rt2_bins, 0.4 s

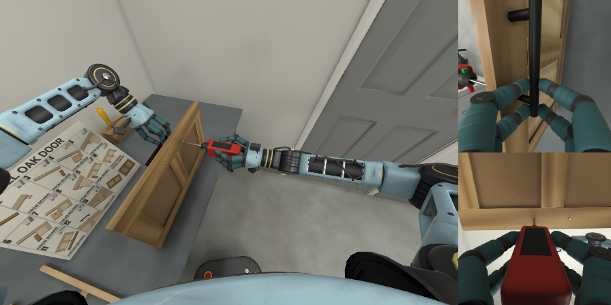R 455 -16 272, 34 94 0, -94 34 1, 35, tips 19 -25 131, 19 26 130, -19 25 131, -19 -26 130. L 523 181 275, -17 -46 -87, 30 82 -49, 5, tips 19 10 131, 19 -11 130, -19 -11 130, -19 10 131. Base. Camera 130 -8 662, 62 -7 -78, -10 -99 0

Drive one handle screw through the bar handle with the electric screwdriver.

0 128 128 128 128 128 128 210 128 128 128 128 128 128 128 128 128 128 128 128 128 128 128 128 128 128 255 128 128 128 128 128 128 128 128 128 128 128 128 128 128 128
